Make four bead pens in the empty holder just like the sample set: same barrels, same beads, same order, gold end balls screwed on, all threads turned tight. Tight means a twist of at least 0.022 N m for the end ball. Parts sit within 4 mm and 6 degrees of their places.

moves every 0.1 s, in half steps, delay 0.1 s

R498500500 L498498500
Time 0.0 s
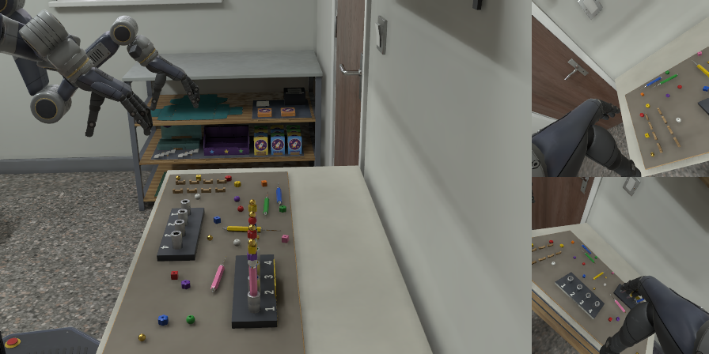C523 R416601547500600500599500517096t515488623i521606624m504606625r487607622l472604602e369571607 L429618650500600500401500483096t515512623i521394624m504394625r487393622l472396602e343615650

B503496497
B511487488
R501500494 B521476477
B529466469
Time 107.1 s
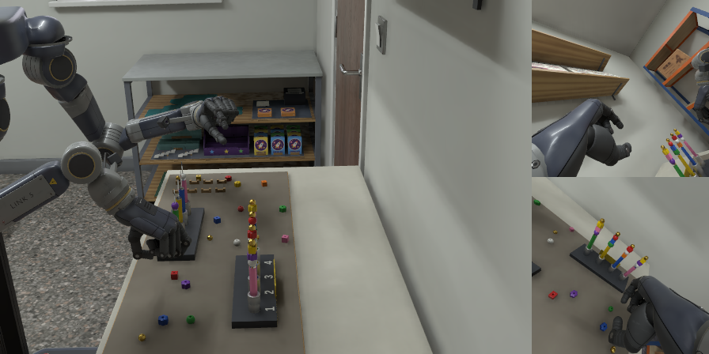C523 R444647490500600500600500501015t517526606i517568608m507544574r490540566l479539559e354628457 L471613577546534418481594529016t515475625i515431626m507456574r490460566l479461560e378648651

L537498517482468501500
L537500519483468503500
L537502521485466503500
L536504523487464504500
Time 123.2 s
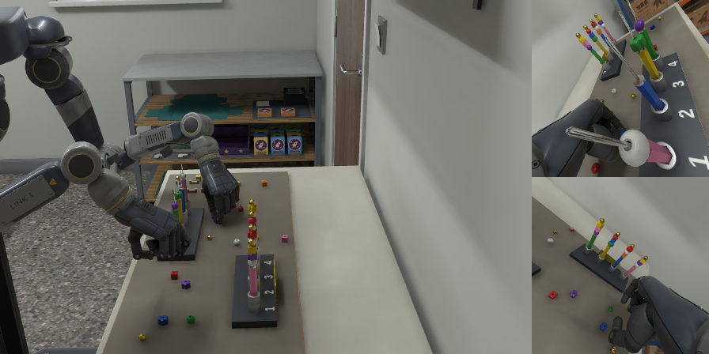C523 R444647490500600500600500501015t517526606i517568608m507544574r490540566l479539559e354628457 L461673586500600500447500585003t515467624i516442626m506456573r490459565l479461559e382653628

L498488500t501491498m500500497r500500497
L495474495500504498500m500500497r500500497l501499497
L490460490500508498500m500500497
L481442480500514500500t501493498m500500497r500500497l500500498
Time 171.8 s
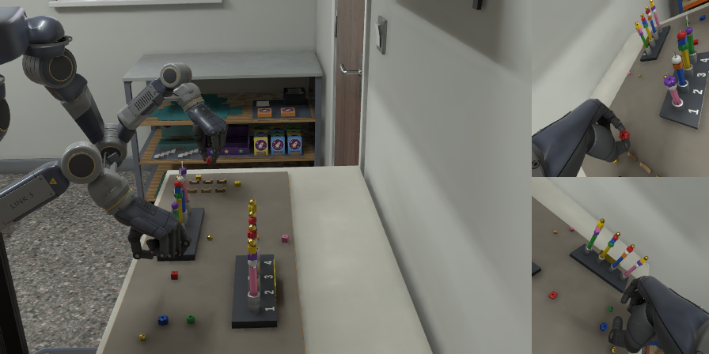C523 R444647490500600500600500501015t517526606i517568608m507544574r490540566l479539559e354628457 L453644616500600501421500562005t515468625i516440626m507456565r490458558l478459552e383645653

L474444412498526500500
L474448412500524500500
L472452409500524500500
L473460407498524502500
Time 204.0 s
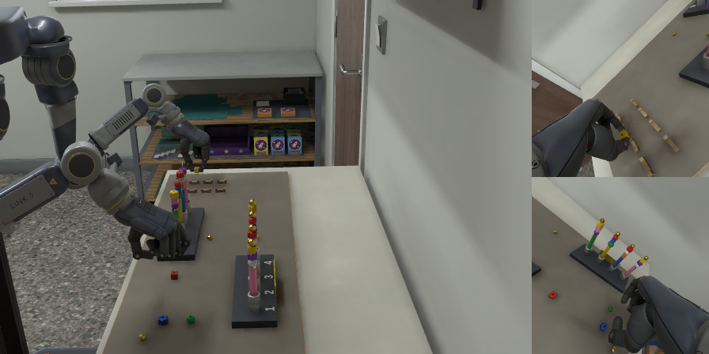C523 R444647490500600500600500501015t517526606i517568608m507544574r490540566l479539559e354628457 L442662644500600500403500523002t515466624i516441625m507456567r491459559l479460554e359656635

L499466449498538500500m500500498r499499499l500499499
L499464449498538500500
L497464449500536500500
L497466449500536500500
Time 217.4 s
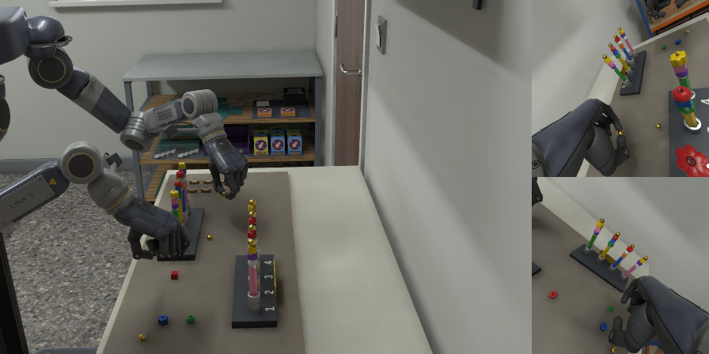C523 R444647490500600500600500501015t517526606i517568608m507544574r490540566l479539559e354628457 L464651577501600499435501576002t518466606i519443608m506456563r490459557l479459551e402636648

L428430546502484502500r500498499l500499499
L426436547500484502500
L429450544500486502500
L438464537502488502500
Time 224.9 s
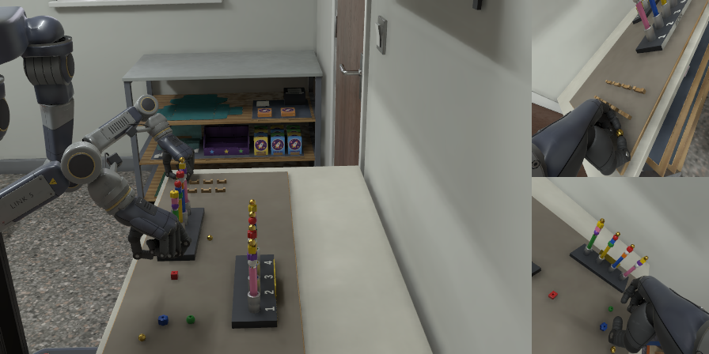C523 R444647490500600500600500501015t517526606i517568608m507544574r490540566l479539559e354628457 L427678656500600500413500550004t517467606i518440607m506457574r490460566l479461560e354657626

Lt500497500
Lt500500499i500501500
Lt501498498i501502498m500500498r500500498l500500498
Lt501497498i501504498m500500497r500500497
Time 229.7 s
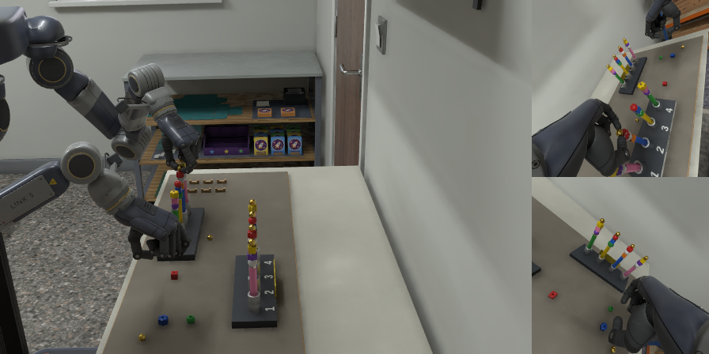C523 R444647490500600500600500501014t517526606i517567608m507544574r490540566l479539559e354628457 L442639578500600500423500564008t517469607i518438607m507455563r490458556l478458551e397641645

Lt500504500m500502507r500501506l500501503
Lm500501508r500501505l500501504
Lm500500506l500501502
Lm500500505r500500502l501502504
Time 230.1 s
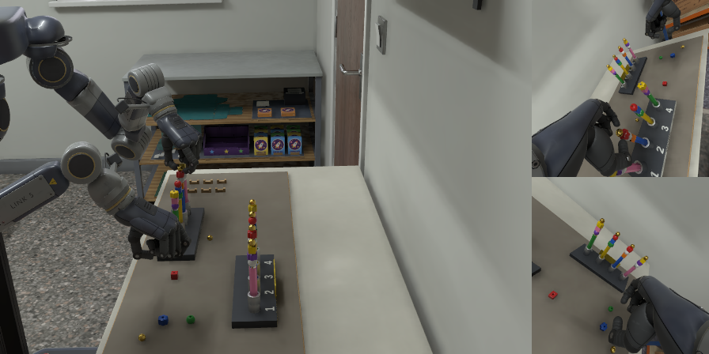C523 R444647490500600500600500501014t517526606i517567608m507544574r490540566l479539559e354628457 L442639578500600500423500564014t517473607i517433607m507456571r490460561l478459555e397641645

Lr500500502
R498500500 L500498502r500500502l501501503
R495508493502500500500 L500492502r500500502
R491520484506500499500 L499486506r500500502l500500502
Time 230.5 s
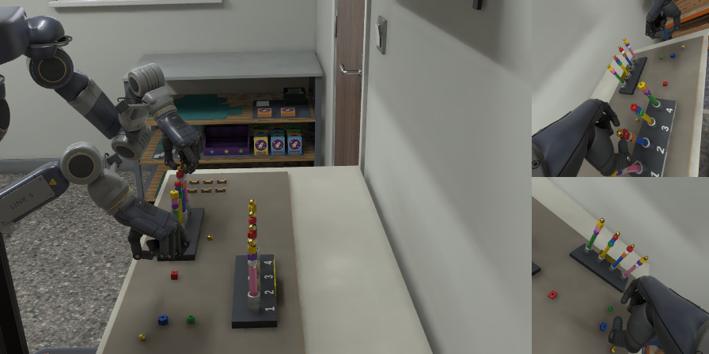C523 R443648489500600501600500501014t517526606i517567608m507544574r490540566l479539559e353628457 L442638578500600500423500564014t517474607i517433607m507457574r490460564l479461558e398641645

R484536468512500500500 L496480520500498500500r500500502
R478550453516500499500 L497478538500494500500
R474564444520500500500 L496482562500492500500
R472572442522500500500 L497488583500490500500e467504535
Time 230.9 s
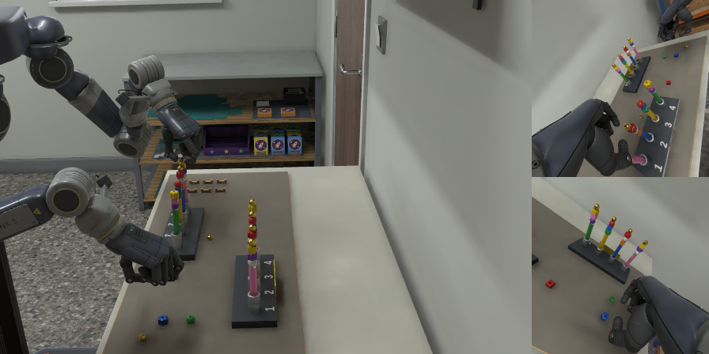C523 R439659480500599513600500501014t517526606i517567608m507544574r490540566l479539559e340633464 L442634586500600500421500561014t517473607i517433607m507457574r490460566l478461560e397640648

R477566449518502499500 L498498595500488500500e455510536
R483554462512502500500 L499506602500488502500
R488538479506500501500 L499508604500488502500
R494524491502500500500 L497508603500488500500
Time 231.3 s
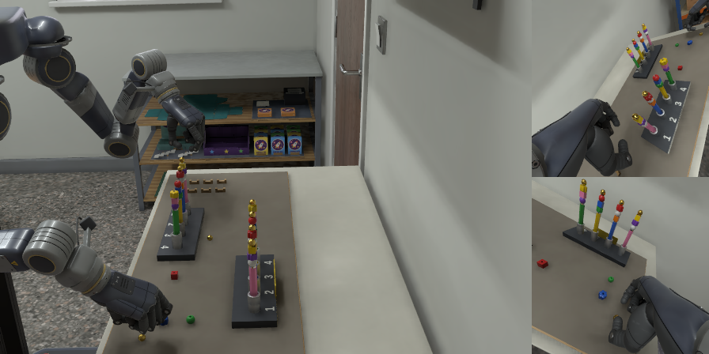C523 R435671471500597524600500501014t517526606i517567608m507544574r490540566l479539559e335636470 L442635608500600499415500553014t517473607i517433607m507457574r490460566l478461560e385644655

L497510605502486500500
R498500500500500500500 L499510606502486500500
L499510604500486500500
L497510601500488500500e463502513
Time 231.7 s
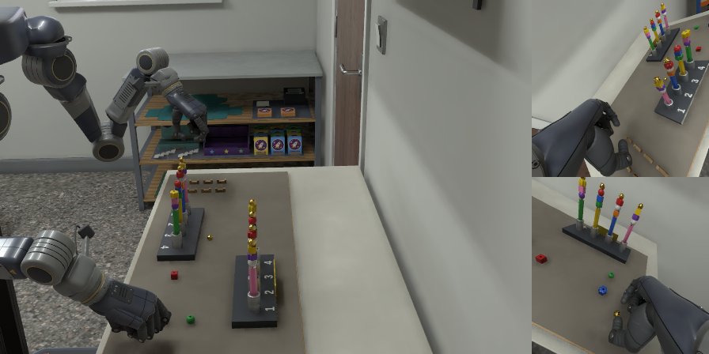C523 R435672471500597524600500501014t517526606i517567608m507544574r490540566l479539559e334637470 L442637631500600499410500544014t517473607i517433607m507457574r490460566l478461560e375646656

L497508591502490500500
L498506577502490500500
L498506555500492500500
L500504535
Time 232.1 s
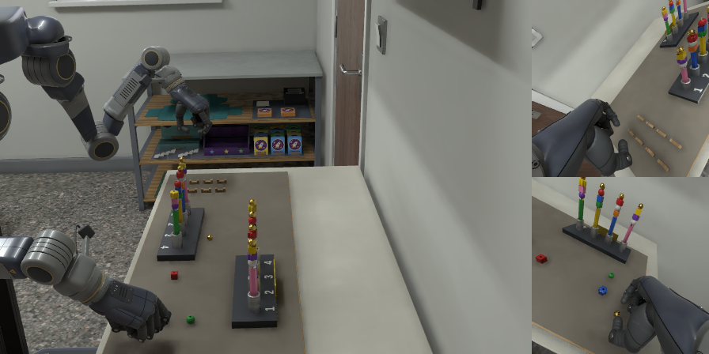C523 R435672471500597524600500500014t517526606i517567608m507544574r490540566l479539559e334636470 L442639648500600499407500537014t517473607i517433607m507457574r490460566l478461560e370646659

L499500516502498500500
hold
hold
L498500500
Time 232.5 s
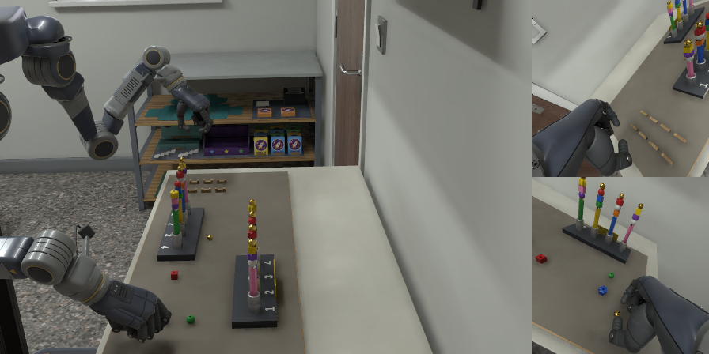C523 R435672471500597524600500500014t517526606i517567608m507544574r490540566l479539559e334636470 L442639650500600500407500537014t517473607i517433607m507457574r490460566l478461560e370646659

R498500500
R500506500
R500512500
R500518502
R498524502
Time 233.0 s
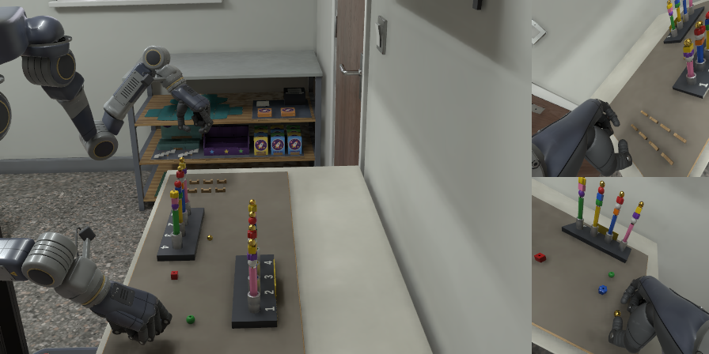C523 R436674471500597524600500500014t517526606i517567608m507544574r490540566l479539559e335637471 L442639650500600500407500537014t517473607i517433607m507457574r490460566l478461560e370646659

R498520500
R500512500
hold
R498502502
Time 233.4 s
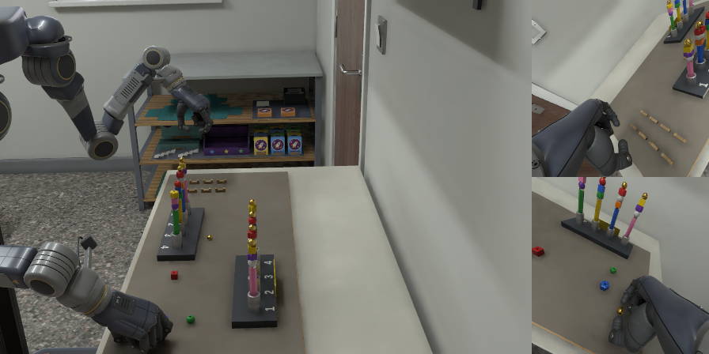C523 R436678471500597524600500500014t517526606i517567608m507544574r490540566l479539559e335638472 L442639650500600500407500537014t517473607i517433607m507457574r490460566l478461560e370646659

hold
hold
Rt500505500i501495500
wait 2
Ri500495500
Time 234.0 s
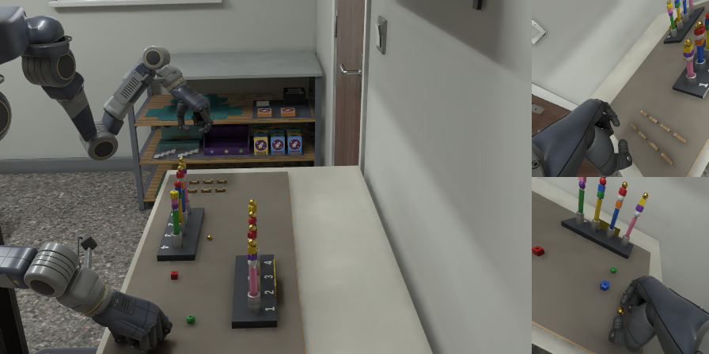C523 R435678471500597524600500500009t518529606i518563608m507544574r490540566l479539559e334638472 L442639650500600500407500537014t517473607i517433607m507457574r490460566l478461560e370646659

Ri500495500
Rt500502500i500495500
Rt500503500i501495500
Rt500504500i501495500
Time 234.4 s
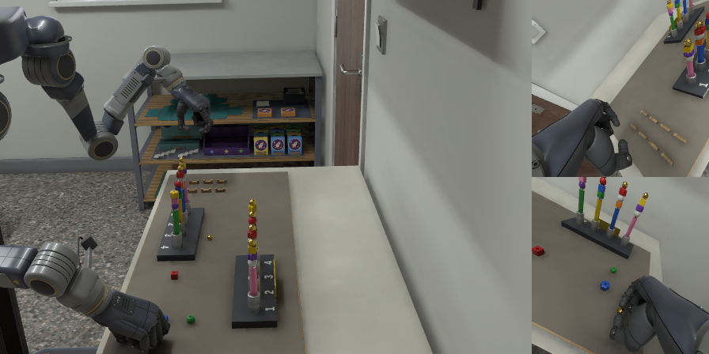C523 R436678471500597524600500500005t518531606i518558608m507544574r490540566l479539559e335638472 L442639650500600500407500537014t517473607i517433607m507457574r490460566l478461560e370646659

Rt500500499i500499500
Rt500502499i500498498m500500499r500500499l500500499
Rt500504498i500496497m500500497r500500497l501500497
hold
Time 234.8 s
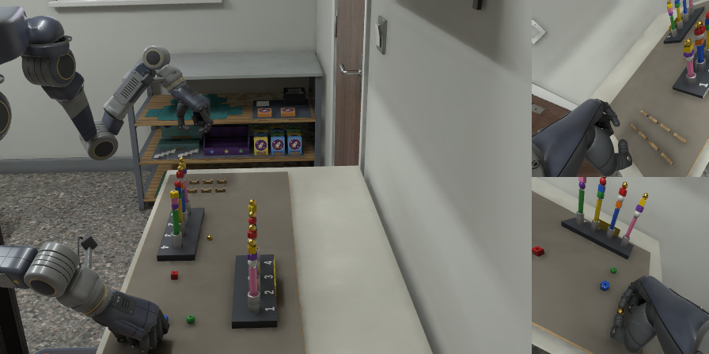C523 R436678471500597524600500501003t518532606i518557608m507544573r490540565l479539559e335638472 L442639650500600500407500537014t517473607i517433607m507457574r490460566l478461560e370646659

R498500500i501495498m500500497r500500497e505512515
Rt500503499m500500497r500500497l501501497e514530535
Ri501496498m500500497e520540546
Rt500502499i500496499m500500497r500500497e525540550
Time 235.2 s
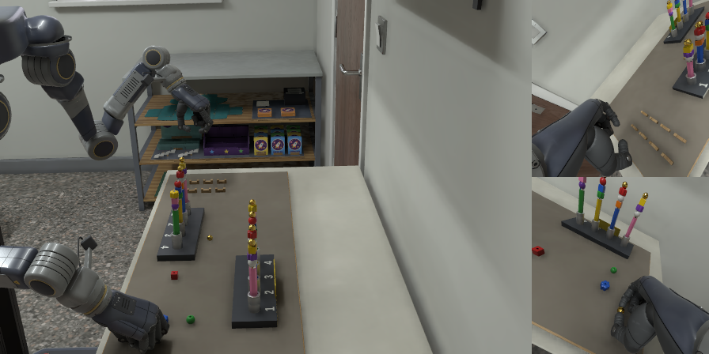C523 R436678471500597524600500500002t518534606i519557608m507544569r490540561l479539555e337644478 L442639650500600500407500537014t517473607i517433607m507457574r490460566l478461560e370646659

Rm500500497r500501497l500501498e528534548
Ri501495498m500500497e528530546
R498500500t500503498m500500497e524522535
R498496500r500501498l500501499e513510517
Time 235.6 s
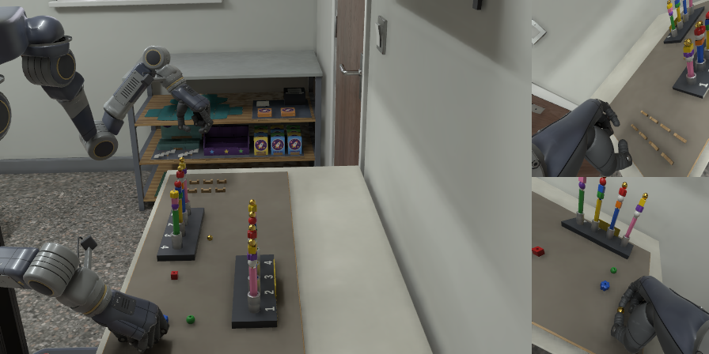C523 R436678471500597524600500500002t518534606i518557608m507544566r490541558l479541553e343650488 L442639650500600500407500537014t517473607i517433607m507457574r490460566l478461560e370646659

R500490502t500502499i500496498m500501498e504502503
R499482504496498497500t500501500i500497499m500501500r499501499e498498498
R498472510491498496500m500500502r499501501l500500501
R497466516485496493500t500501499r500500502l500499502
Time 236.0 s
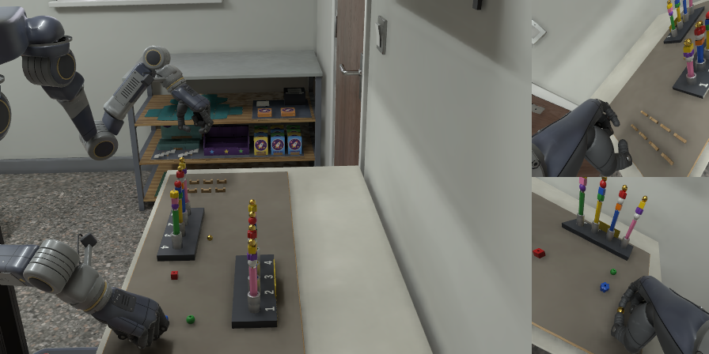C523 R436676471501598522600499501003t518534607i518557608m507545564r490542557l479541552e343650489 L442639650500600500407500537014t517473607i517433607m507457574r490460566l478461560e370646659

R498466524479492492500m500499503r500500502
R498468532472490489500
R498468534470488486500
R498468534470488486500i501496498
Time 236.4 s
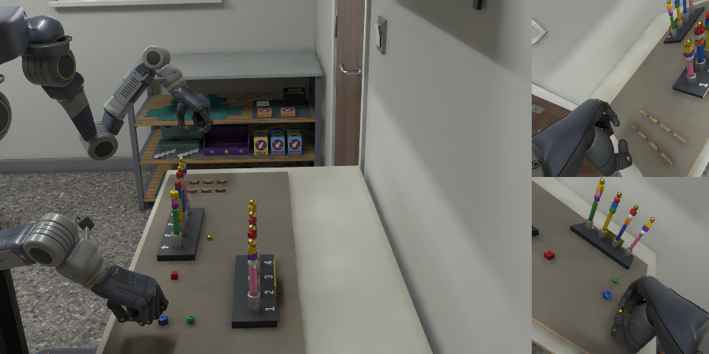C523 R436668477507600504599492508002t518533607i518557608m507544567r490542559l478540554e342653496 L442639650500600500407500537014t517473607i517433607m507457574r490460566l478461560e370646659

R498470532468486486500t501502498m500501500
R498470530468486484500
R496472530470486484500t500501499i500497498
R496474530470486484500
